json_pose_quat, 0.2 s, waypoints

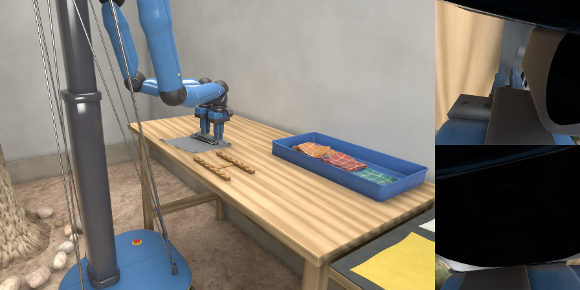R 450 -42 32, 0 2 -100, 98 17 0, 11. L 443 68 31, 0 -1 -100, -98 -18 0, 14. Base. Camera -331 -1233 478, 52 79 -32, 84 -54 1
{"right": {"position": [0.450, -0.042, 0.032], "rotation": [0.006, -0.642, -0.766, -0.005], "gripper": 0.011}, "left": {"position": [0.443, 0.068, 0.031], "rotation": [0.004, 0.767, -0.641, 0.003], "gripper": 0.014}, "base": [0.000, 0.000, 0.000]}

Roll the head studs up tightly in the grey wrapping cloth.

{"right": {"position": [0.450, -0.041, 0.027], "rotation": [0.006, -0.642, -0.767, -0.005]}, "left": {"position": [0.443, 0.068, 0.027]}}
